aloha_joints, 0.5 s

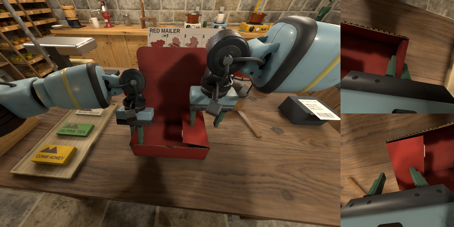R joints 138 31 -92 109 -75 93 -99, 459 -109 104, -3 -1 -100, 6 100 -1, 67. L joints 125 29 -93 98 -67 98 -113, 437 117 27, -42 3 -91, 6 100 0, 9. Torso joints 308. Base. Head 0 46. Camera 224 0 389, 69 0 -72, 0 -100 0
[2.176, 0.504, -1.615, 1.711, -1.165, 1.713, -1.973, 0.08, 2.410, 0.548, -1.602, 1.902, -1.307, 1.615, -1.725, 0.61, 0.308, 0.000, 0.000, 0.000, 0.002, 0.805]

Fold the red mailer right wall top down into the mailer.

[2.174, 0.500, -1.615, 1.701, -1.157, 1.720, -1.981, 0.00, 2.262, 0.523, -1.633, 1.814, -1.173, 1.619, -1.786, 0.35, 0.308, 0.000, 0.000, 0.000, 0.004, 0.807]
